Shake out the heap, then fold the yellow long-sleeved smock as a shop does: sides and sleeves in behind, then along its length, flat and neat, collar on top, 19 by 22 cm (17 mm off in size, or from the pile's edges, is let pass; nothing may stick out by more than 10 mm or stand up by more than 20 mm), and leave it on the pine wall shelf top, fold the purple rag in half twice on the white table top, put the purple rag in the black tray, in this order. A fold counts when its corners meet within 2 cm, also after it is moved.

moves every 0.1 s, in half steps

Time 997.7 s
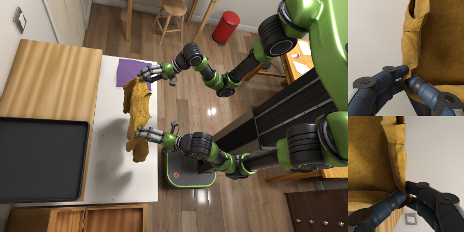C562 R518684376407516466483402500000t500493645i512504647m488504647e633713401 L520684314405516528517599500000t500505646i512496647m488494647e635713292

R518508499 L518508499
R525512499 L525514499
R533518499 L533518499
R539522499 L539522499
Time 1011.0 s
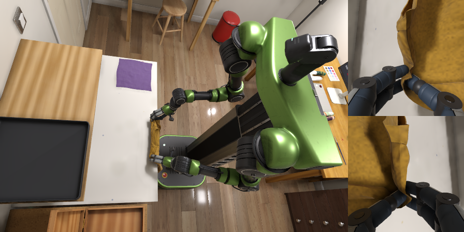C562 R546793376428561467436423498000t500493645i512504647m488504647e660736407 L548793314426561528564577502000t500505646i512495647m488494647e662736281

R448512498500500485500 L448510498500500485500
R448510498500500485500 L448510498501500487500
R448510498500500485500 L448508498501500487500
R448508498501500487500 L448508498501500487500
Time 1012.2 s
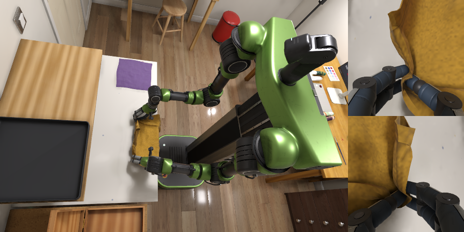C562 R520798375440573467423436498000t500493645i512504647m488504647e626747401 L522797313439573529577564503000t500505646i512495647m488494647e629747289

R448504500500500494500 L449504497500500494500
R448504500500500494500 L449504497500500494500
R449502497500500494500 L449504497500500494500
R449502497500500494500 L449502497498500494500
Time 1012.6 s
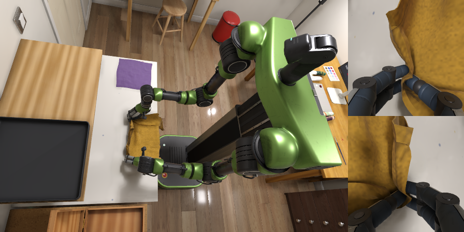C562 R511799375443576467421439498000t500493645i512504647m488504647e615748400 L514798313441575529579561503000t500505646i512495647m488494647e618748290

R449502497500500494500 L450502499498500494500
R450502499500500494500 L448502500500500494500
R450502499500500494500 L448502498500500494500
R448502498500500494500 L448502498500500494500
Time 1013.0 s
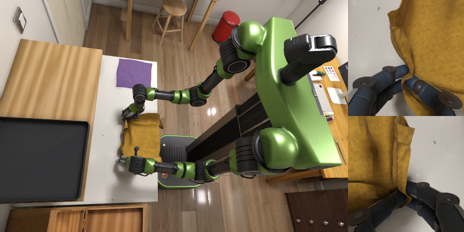C562 R503799375446578467418442497000t500493645i512504647m488504647e605748400 L505799313444578529582558502000t500505646i512495647m488494647e608748291

R448500498500500494500 L449500497500500494500
R450500499500500494500 L452500499500500494500
R456498500 L456498498
R463498500501500496500 L462500498499498496500
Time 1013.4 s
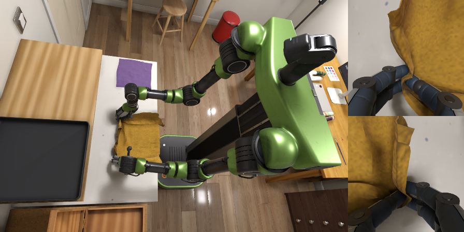C562 R494800375449580467416445497000t500493645i512504647m488504647e594746399 L497800312447579530584555502000t500505646i512495647m488494647e598746291

R471498500 L468498498499498496500
R479498500 L479498500
R485498500499500498500 L485498500499500498500
hold
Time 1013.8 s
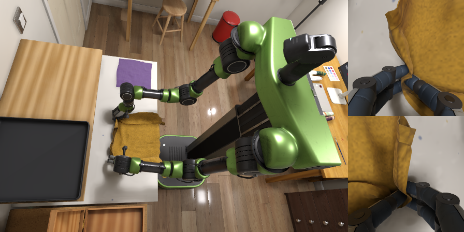C562 R490800374450581468415447497000t500493645i512504647m488504647e589745398 L492800312448581529585553503000t500505646i512495647m488494647e593745291

hold
hold
hold
hold
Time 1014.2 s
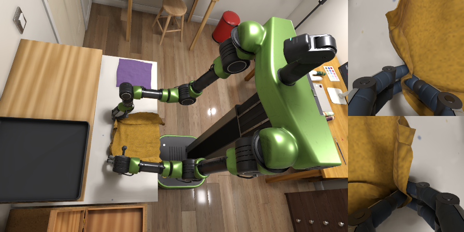C562 R490800374451581467415447497000t500493645i512504647m488504647e589745398 L492800312449581529585553503000t500505646i512495647m488494647e592745291

hold
L502498501
R502498501
hold
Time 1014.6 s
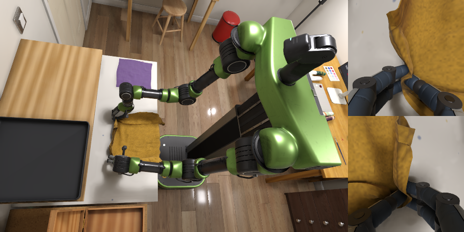C562 R490800375451581467415447497000t500493645i512504647m488504647e589745398 L492800312449581529585553503000t500505646i512495647m488494647e592745291

hold
hold
hold
hold
L502498499
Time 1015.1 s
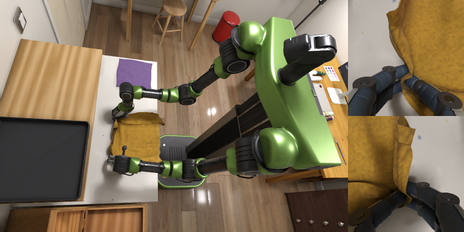C562 R490800375451581467415447497000t500493645i512504647m488504647e589745399 L492800312449581529585553503000t500505646i512495647m488494647e592745291

hold
hold
hold
hold
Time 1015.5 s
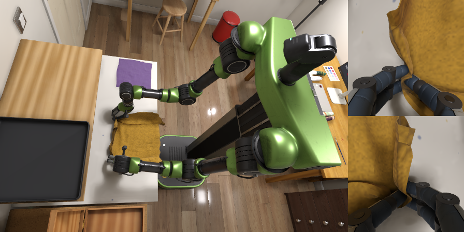C562 R490800375451581467415447497000t500493645i512504647m488504647e589745399 L492799312449581529585553503000t500505646i512495647m488494647e592745291

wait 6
R498500501 L498500501
R494500500 L496500499499500498500
R487500499501500498500 L487500499
R479502500501500496500 L479500500501500496500
R473502499500500494500 L472502497500500494500
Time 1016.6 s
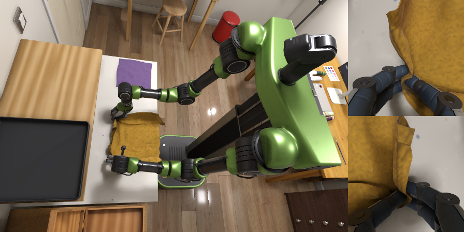C562 R488800375452581468415448497000t500493645i512504647m488504647e586744398 L490800312450581529585552503000t500505646i512495647m488494647e589744291

R466504499500500494500 L466504499500500494500
R465502499500500494500 L464504498500500494500
R465502499500500494500 L464504498500500494500
R465502499500500494500 L464502498500500494500
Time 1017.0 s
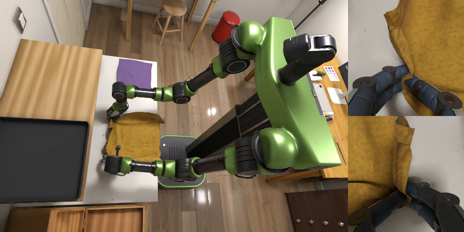C562 R482801374455583468413451497000t500493645i512504647m488504647e578741398 L484801312453583530587548503000t500505646i512495647m488494647e582741291

R465504499500500492500 L465502499500500494500
R466502499500500494500 L466502499500500494500
R471502500500500494500 L471502500500500494500
R477500500 L479502498
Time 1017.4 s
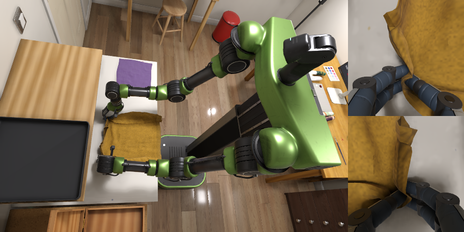C562 R476801374458585468411455497000t500493645i512504647m488504647e570737397 L478801312456585530589545503000t500505646i512495647m488494647e573737292

R485500500 L485500500499500496500
hold
L498498501
hold
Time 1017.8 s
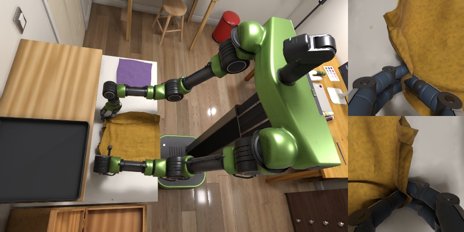C562 R474802374459585468410456497000t500493645i512504647m488504647e567736397 L476802312458586530590544503000t500505646i512495647m488494647e570736292

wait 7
R500498500t500528482i500478487m500476486 Lt500470480i500523486m500524486
R498498501t500515490i500490493m500488492 L499498498501500502500t500484489i500511492m500513492
R496496499501500502500t500494498i500509499m500508498 L498496499t500506498i500492498m500494498
R496496499t500482501i500519500m500515499 L496494499499500504500t500519500i500484500m500483500
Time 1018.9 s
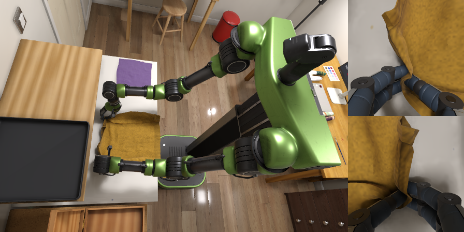C562 R474802374459585468410456497000t500493643i512506646m488505646e567735397 L476802312457585530590544503000t500505644i512494646m488493646e570736292

R494494500499500504500t500480502i500520501m500521500 L493492498500500506500t500522501i500480500m500481500
R494492500500500506500t500484502i500515501m500517501 L493492498500500506500t500518501i500485501
R492492500500500506500i500506501m500509501 L493492498500498506500t500507500i500493500m500494500
R492492500500500506500t500496500i500501500m500502500 L493492498500498506500t500501500m500499500
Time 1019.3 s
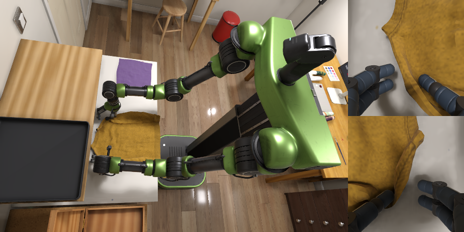C562 R472801374457584468412453497033t500474645i512525647m488524646e567735397 L474801311454584529588547503034t500527645i512476646m488475646e571736292

R492492500500500506500 L494492500500500506500
R494492500m500499500 L494494500i500501500
R496494499499500504500 L496494499499500504500t500499500
R496496499t500502500 L496496499
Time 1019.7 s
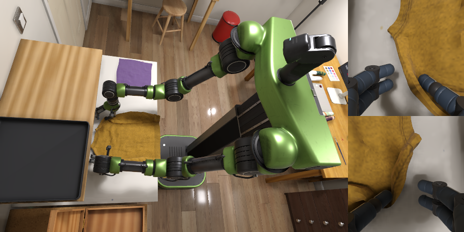C562 R471800374454583468413451497035t500472645i512524647m488524646e567735397 L473800311452583529587549503033t500526645i512476646m488475646e571736292

R494498500500500506500 L494496500500500506500
R487498499500500508500t500503500 L487498499500500508500
R477496500500500516500 L477496498500500516500
R469494500500500523500t500501500 L470496498500500523500
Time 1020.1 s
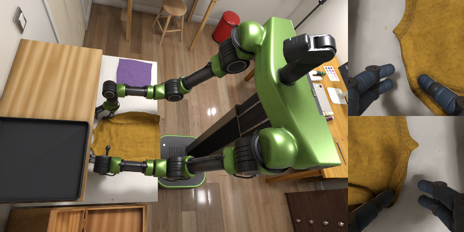C562 R468799374451581467415447497032t500475645i512524647m488524646e567736397 L471799311448581529585553503032t500525645i512476646m488475646e571736291

R473492501499500527500 L472492497499500527500
R482488501500500529500 L482486497500500529500
R494476502499500527500 L493476498499500527500
R502466501499500525500 L501466498499500525500
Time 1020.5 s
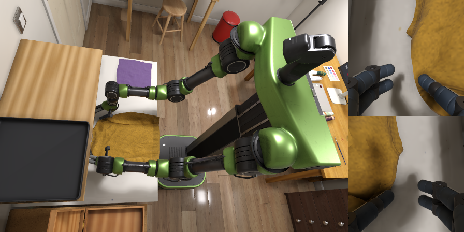C562 R464798374439572467424435497032t500475645i512524647m488524646e571738398 L467797311437572529576566503032t500525645i512476646m488475646e575738291

R507458502498500521500 L505458496498500521500
R507458504499500519500 L510458497499500519500
R510460506499500513500 L512460497500500515500
R514466505 L513466496
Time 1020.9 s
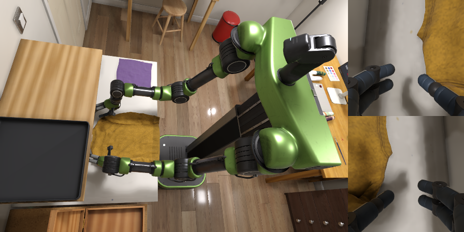C562 R465791375432565467432427498032t500475645i512524647m488524646e578741398 L467791310429564528568574502032t500525645i512476646m488475646e582741291

R518468505 L518468497
R522470504501500502500 L522470496
R527472507 L528472496
R531472506 L534474495
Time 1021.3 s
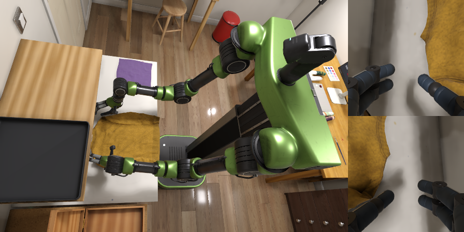C562 R468786376431564467433426498032t500475645i512524647m488524646e581742398 L470786310428563529567575502032t500525645i512476646m488475646e585743291

R538474508 L538474494
R541476507 L540476493
R544478509 L546480494
R546482508 L546482494
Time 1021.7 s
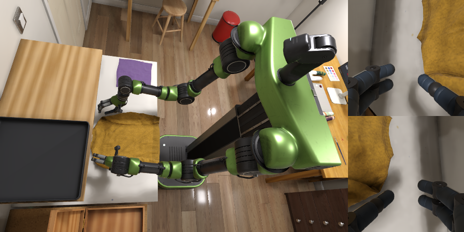C562 R474782377431564467433426498032t500475645i512524647m488524646e587744399 L477782309428563529567575502032t500525645i512476646m488475646e591744290

R539486508 L540486495
R529490507 L530490496
R518494503
R509498502
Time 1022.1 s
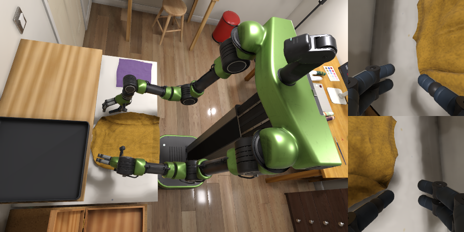C562 R480780378431564467433426498032t500475645i512524647m488524646e592745399 L482780308428563529566575502032t500525645i512476646m488475646e596746290

hold
hold
hold
B499500500
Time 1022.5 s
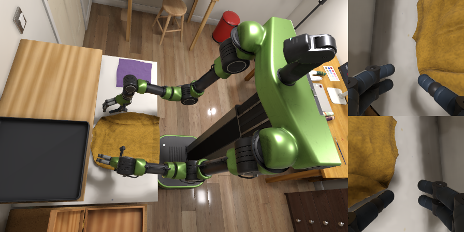C562 R480780378431564467433426498032t500475645i512524647m488524646e592746399 L482780308428563529567575502032t500525645i512476646m488475646e596746290

B490500500
B475500500
B461500500
B455500500
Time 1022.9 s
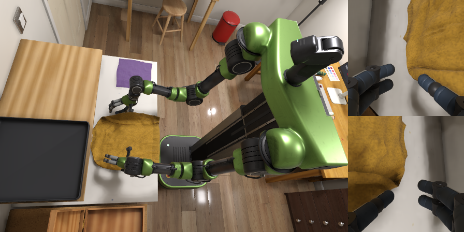C562 R491781378431564467433426498032t500475645i512524647m488524646e602746400 L494781308428564529567574502032t500525645i512476646m488475646e606746291

B457500500
B467500500
B484500500
hold
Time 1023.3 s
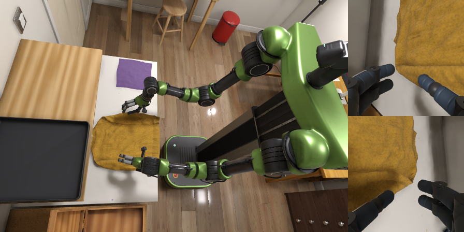C562 R506779379430563467434425498032t500475645i512524647m488524646e616745400 L508779309428563529566575502032t500525645i512476646m488475646e620746291

hold
hold
hold
hold
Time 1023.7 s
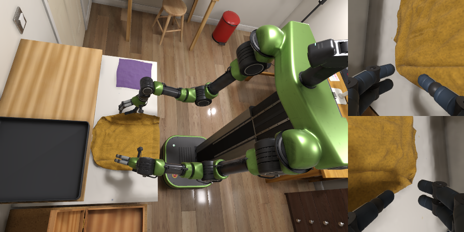C562 R502781379431564467433426498032t500475645i512524647m488524646e615746400 L505781308428563529567574502032t500525645i512476646m488475646e619746291

hold
hold
hold
hold
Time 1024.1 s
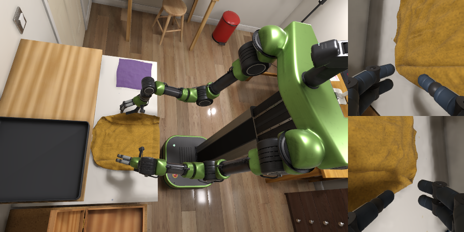C562 R503780379431564467433426498032t500475645i512524647m488524646e615745400 L506780308428563529567575502032t500525645i512476646m488475646e619746291

hold
hold
hold
R503496497500502500500t500498500i500502500m500502500 L507496502502496499500
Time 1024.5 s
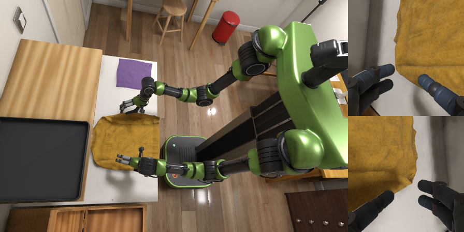C562 R503780379431564467433426498032t500475645i512524647m488524646e615746400 L506780308428563529567575502032t500525645i512476646m488475646e620746291

R501496496498506499500 L509498504504492499500
R499492490495510495500 L518496505508486500500
R502488483492516494500 L527494507512478499500
R502482477490522492500 L538492510516472498500
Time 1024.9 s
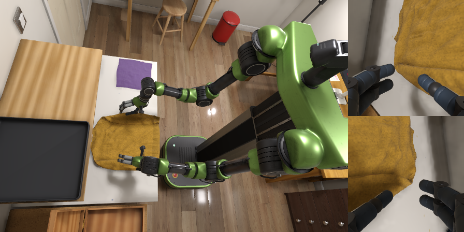C562 R503779377430565469431428504035t500473645i512526647m488526646e615745400 L508780309426563525567574512032t500525645i512476646m488475646e622746291

R503480472490526492500 L543492513520466497500
R502480470487528491500 L545492514520464499500
R504482468487528491500 L545492514522462498500
R503482466487528489500 L545494512522462496500
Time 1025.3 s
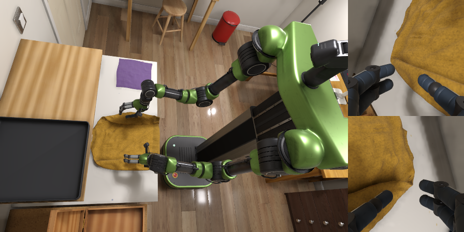C562 R503776372429566476430432520036t500473645i512526647m488526646e614745399 L515779311423561516563570534032t500525645i512476646m488475646e631748291

R503484466487528489500 L544494511522462496500
R502484464487528491500 L544494511524464497500
R502486464487526491500 L544496509527466499500
R501486460489526491500 L544496509531468500500
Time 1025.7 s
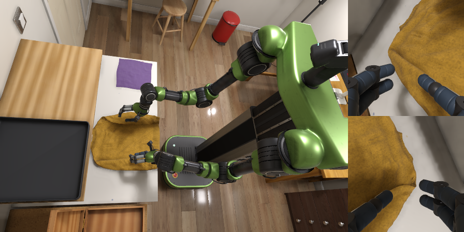C562 R503774366430569483430438536036t500473645i512526647m488526646e613745397 L522778313421561509555563556032t500525645i512476646m488475646e640748291

R501486460489524491500 L541498507534470501500
R503488458490524492500 L539498508534470501500
R503488458490524492500 L539498508534470501500
R504488455488524493500 L539498508534470501500
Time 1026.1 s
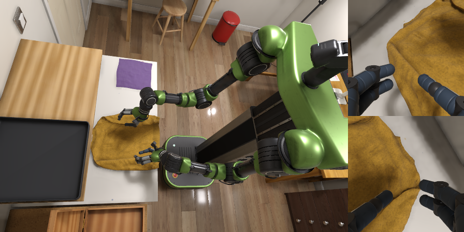C562 R503772360431571489434444549036t500473645i512526647m488526646e612744395 L529778314420559506543550575032t500525645i512476646m488475646e650748290

R504488455487524491500 L539498506534472501500
R504490453489524491500 L541498505534472501500
R503492451490524492500 L540498503534472501500
R503494449490524492500 L540500503534472503500
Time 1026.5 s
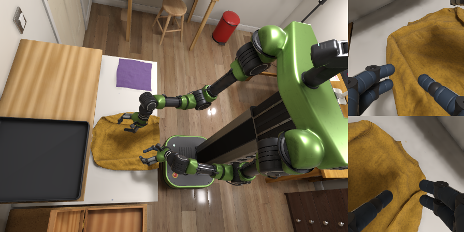C562 R504771352433574494439450562036t500473645i512526647m488526646e610743392 L535778315419558504529534589032t500525645i512476646m488475646e660746289

R505494449488524493500 L540500501534472503500
R504494447487524491500 L541500499536474502500
R503496443487526491500 L543502498536474502500
R502496441489526491500 L543504498536476502500
